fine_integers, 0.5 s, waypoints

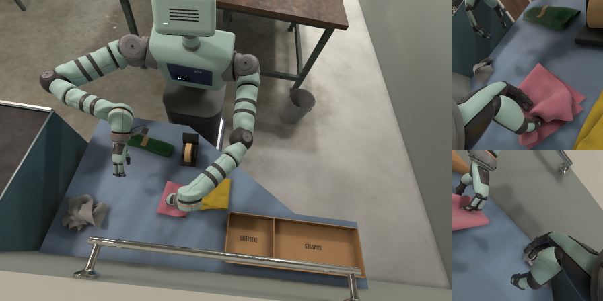R 570 -176 100, 26 0 -97, 97 1 26, 44, tips 12 11 104, 18 68 105, 3 67 105. L 657 47 26, 2 24 -97, 5 97 24, 25, tips 13 -21 104, 18 -58 105, 3 -58 105. Base. Camera 809 156 875, -44 5 -90, -12 99 11
56972,-17560,9958,20739,20900,2760,4374,1240,1099,10412,1813,6751,10518,302,6716,10549,65692,4747,2575,818,31046,3752,2520,1268,-2058,10449,1768,-5841,10527,338,-5836,10539,0,0,0

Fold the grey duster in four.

56975,-17562,9950,20735,20898,2751,4405,1250,1073,10411,1809,6773,10519,304,6729,10548,65741,5496,2731,837,31153,3315,4099,1257,-1055,10448,1771,-6749,10528,334,-6748,10538,-1,-20,0
